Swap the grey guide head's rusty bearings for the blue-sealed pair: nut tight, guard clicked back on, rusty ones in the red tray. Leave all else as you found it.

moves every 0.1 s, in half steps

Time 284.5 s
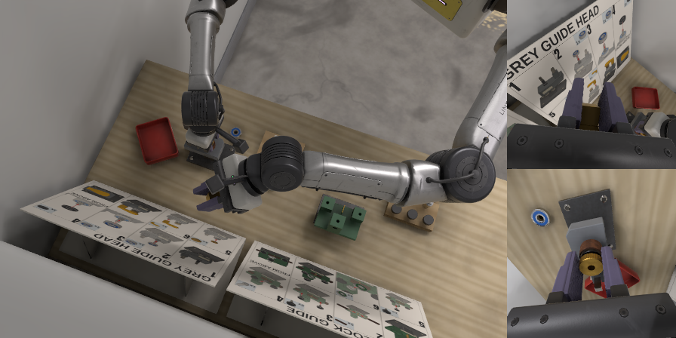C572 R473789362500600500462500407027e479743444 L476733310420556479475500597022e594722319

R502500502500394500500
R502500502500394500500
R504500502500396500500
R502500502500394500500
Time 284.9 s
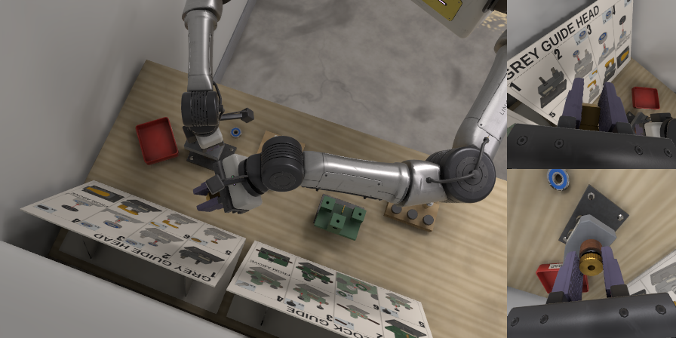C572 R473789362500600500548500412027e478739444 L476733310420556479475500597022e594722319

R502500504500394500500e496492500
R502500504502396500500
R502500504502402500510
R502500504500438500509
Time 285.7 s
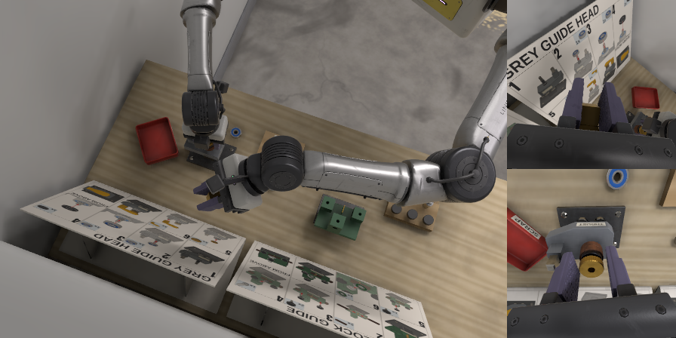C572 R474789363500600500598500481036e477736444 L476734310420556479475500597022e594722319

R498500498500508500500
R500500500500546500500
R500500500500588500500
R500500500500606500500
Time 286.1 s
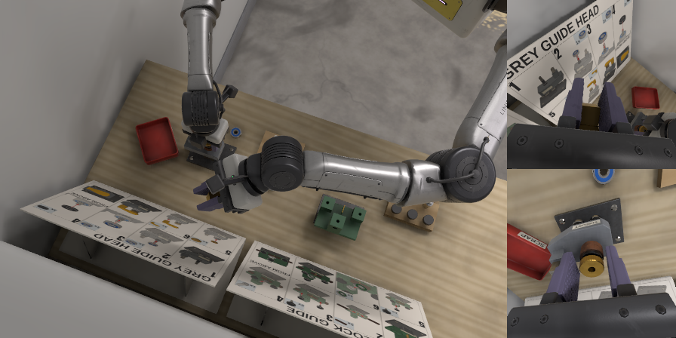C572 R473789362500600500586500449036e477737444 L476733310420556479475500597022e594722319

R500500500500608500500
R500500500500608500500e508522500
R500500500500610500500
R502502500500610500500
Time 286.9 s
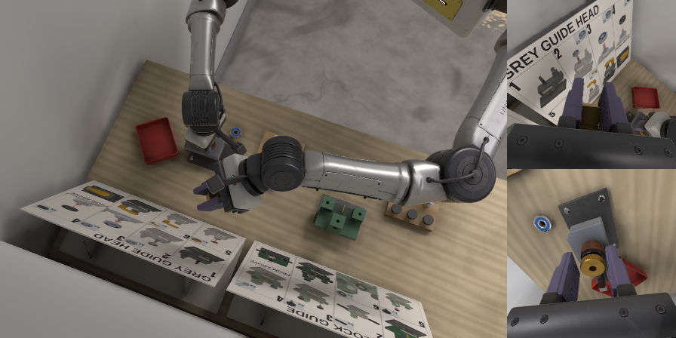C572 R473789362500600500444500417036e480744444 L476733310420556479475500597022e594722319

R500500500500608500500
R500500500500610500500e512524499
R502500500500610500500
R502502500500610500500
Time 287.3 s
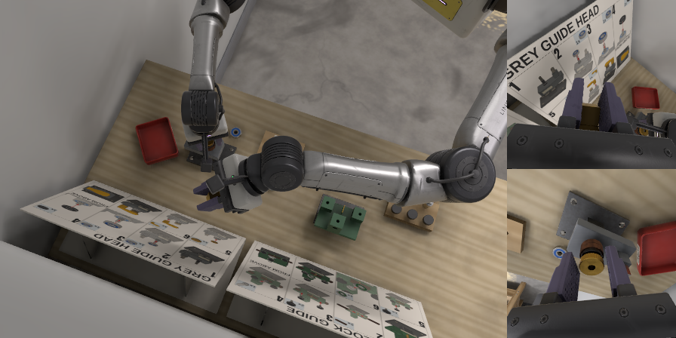C572 R474789362500600500401500484036e482748443 L476733310420556479475500597022e594722319

R498500500500610502500
R498500500500608500500
R500500500500608500500e516522495
R502500500500610500500
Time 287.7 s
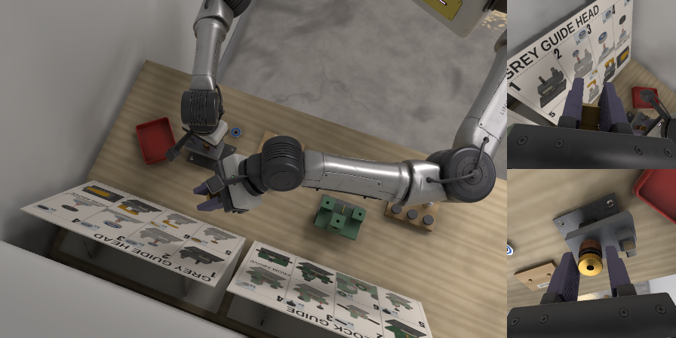C572 R473789363500600500421500561036e485752443 L476733310420556479475500597022e594722319

R502500500500610500500
R500500500500608500500e506510496
R500500500500608500500
R498500500500610500500e500500498
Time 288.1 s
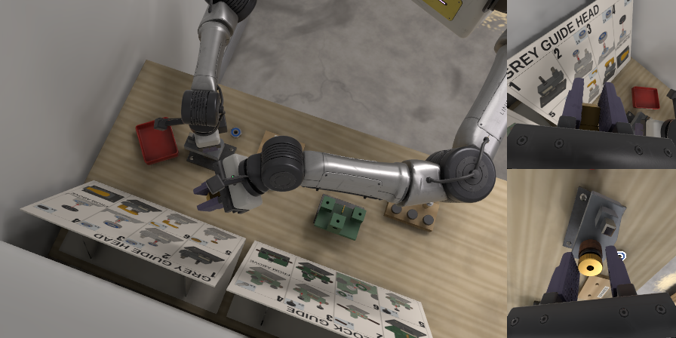C572 R473789363500600500491500600036e487756442 L476734310420556479475500597022e594722319

R500500500500610500500
R498500500502610500500e498496500
R502502500500608500500
R498500500500610500500
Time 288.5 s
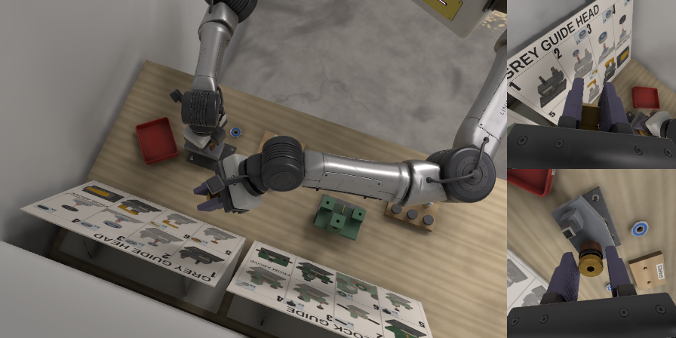C572 R473789362500600500567500575036e487756442 L476733310420556479475500597022e594722319

R502500500500610500500
R502500500500610500500
R500500498500600500500e525522488
R498500500500564500500
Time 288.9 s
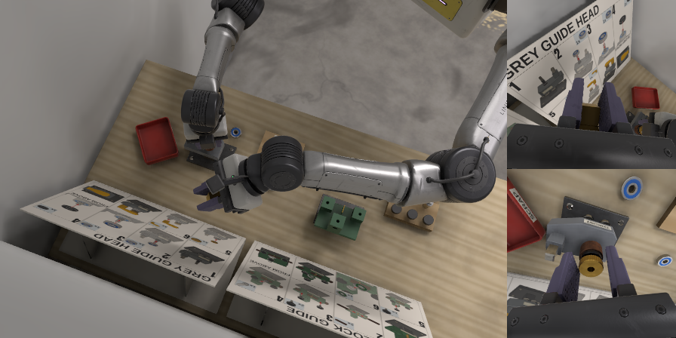C572 R473789363500600500599500513036e492761440 L476733310420556479475500597022e594722319

R500500500500522500500
hold
R500500500500498500465
hold
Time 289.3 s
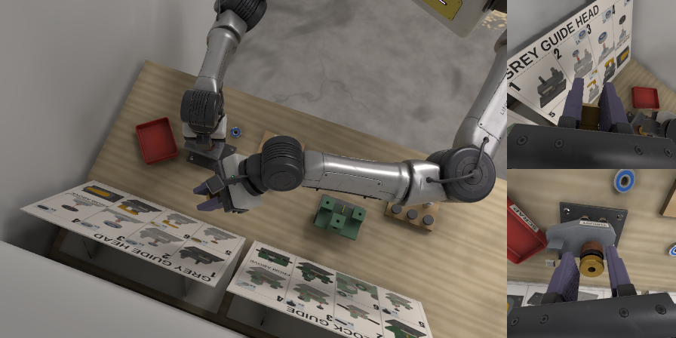C572 R473789363500600500600500494036e493761440 L476733310420556479475500597022e594722319

R500500500500500500500
hold
hold
hold
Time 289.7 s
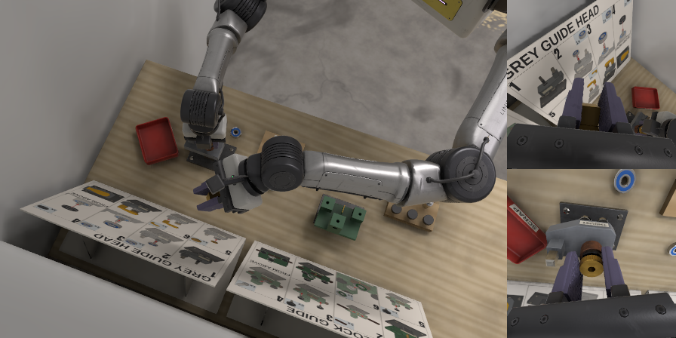C572 R473789362500600500600500494027e493761440 L476733310420556479475500597022e594722319

hold
hold
R500500500500456500500
R500500500500412500500
R500500500500396500500
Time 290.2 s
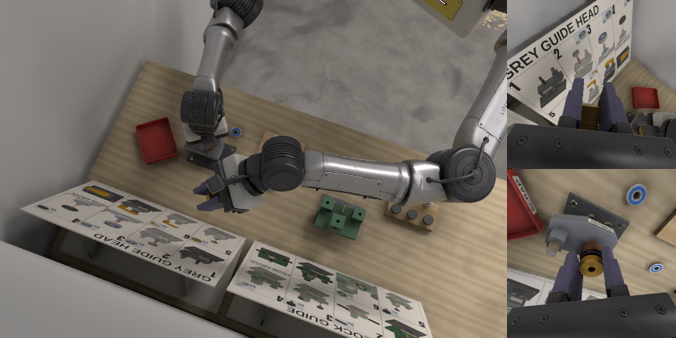C572 R473789362500600500594500535027e491759441 L476733310419556479475500597022e594722319

R502500500500396500500e471468510
R502500500500396500500
R502500500500396500500
R502500500500396500500
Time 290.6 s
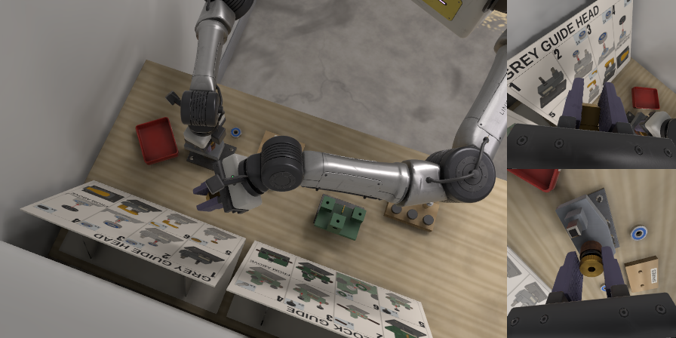C572 R473789362500600500542500591027e485753443 L476733310419556479475500597022e594722319

R502500500500394500500
R502500502500396500500
R504500502500396500500
R504500502500394500500
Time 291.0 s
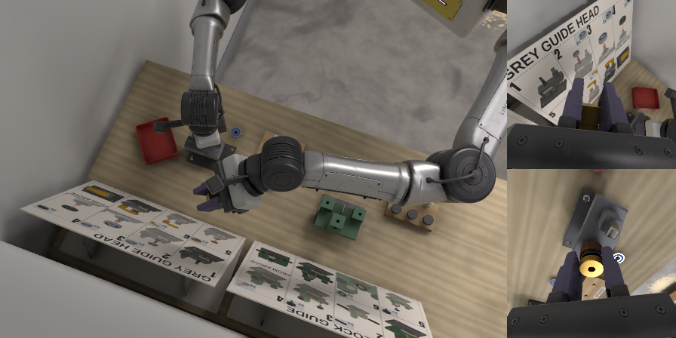C572 R473789362500600500465500594027e482748443 L476733310419556479475500597022e594722319

R504500502500394500500
R502500502500396500500
R502500504500396500500
R502500504500396500500
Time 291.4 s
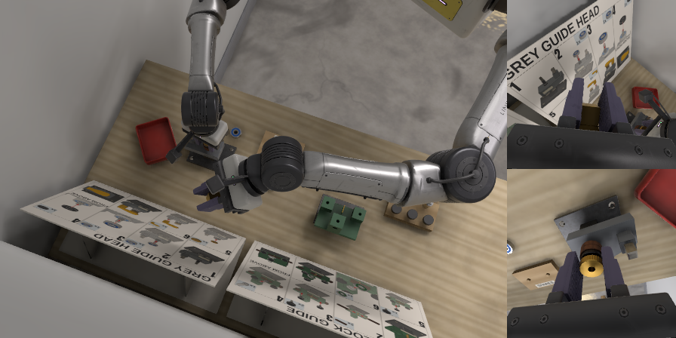C572 R473789362500600499409500542027e480744444 L476733310420556479475500597022e594722319

R502500504502396500500
R502500504502394500500
R502500504500396500500e496492502
R500500504500394500500
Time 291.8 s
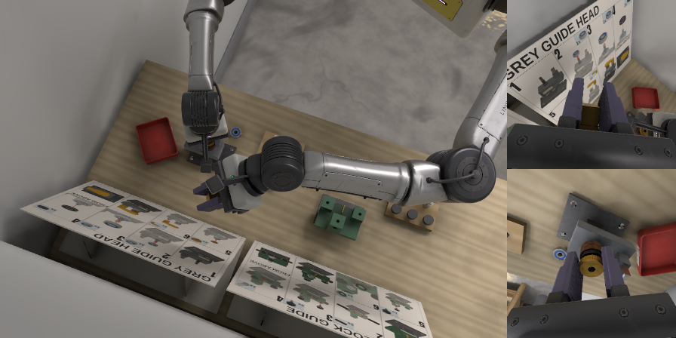C572 R473789362500600500406500465027e479741444 L476733310420556479475500597022e594722319

R500500504500394500500
R500500504500396502500
R500500504500396502500
R500500504500396502500
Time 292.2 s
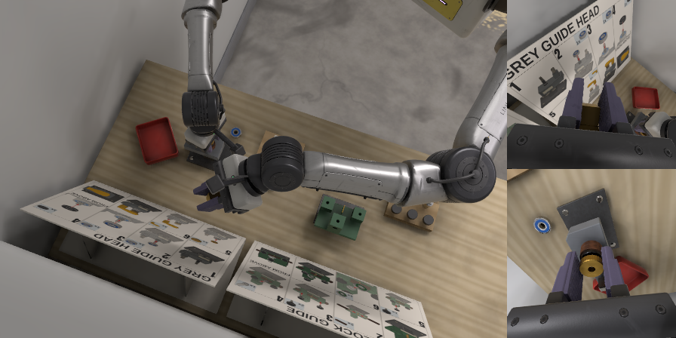C572 R474789362500600500458500409027e478738444 L476733310420556479475500597022e594722319

R498500504500396502500
R498500504500394500500
R498500502500394500500
R498500502500396500500
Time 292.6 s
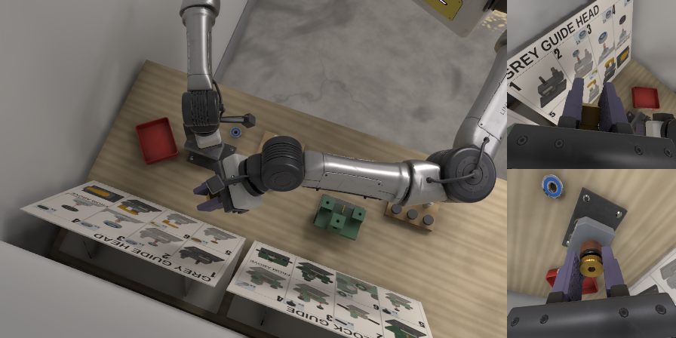C572 R474789362500600500535500406027e477735444 L476733310420556479475500597022e594722319

R498500502500396500500
R498500502500396502500
R498500502500400502500
R500500500500414500500
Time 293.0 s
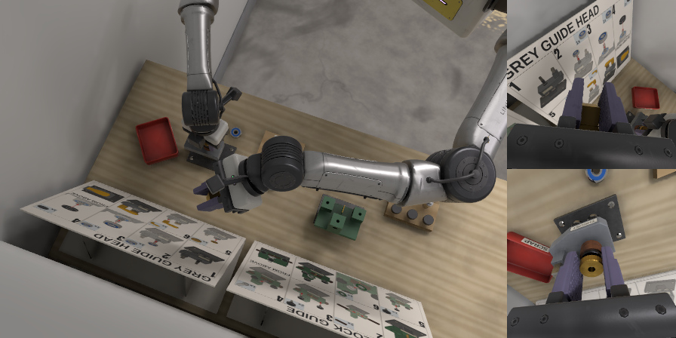C572 R473789362500600500590500456027e476733444 L476733310420556479475500597022e594722319

R500500500500432500500
R500500500500440500500
R500500500500452500510e494474496
R500500500500476500508
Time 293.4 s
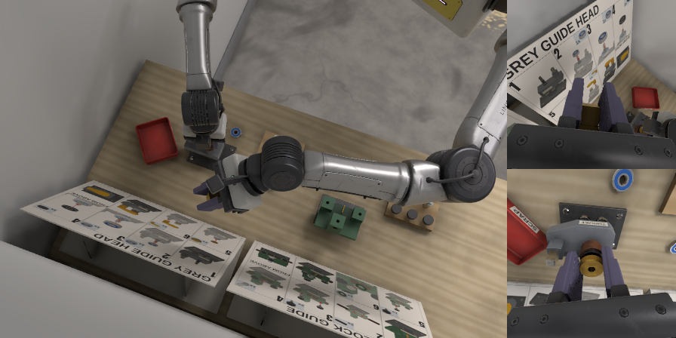C572 R473789362500600500600500494028e475730443 L476734310420556479475500597022e594722319

hold
hold
R500500500500520500500
R500500500500562500500
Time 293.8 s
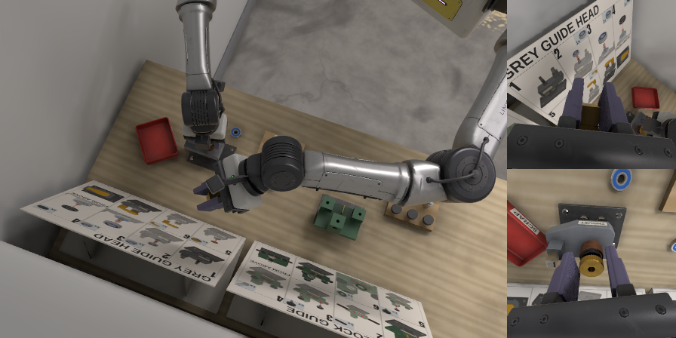C572 R473789362500600500598500483035e475729443 L476733310420556479475500597022e594722319

R500500500500594500500
R500500500500604500500
R500500500500606500500
R500500500500606500500
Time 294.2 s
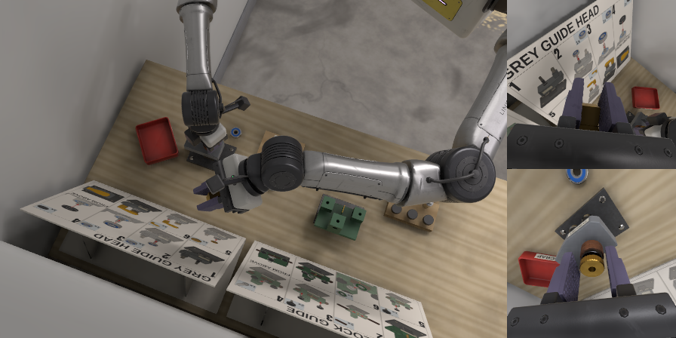C572 R473789362500600500558500419035e475730443 L476733310420556479475500597022e594722319

R500500500500606500500
R500500500500606500500
R500500500500606500500
R500500500500606500500
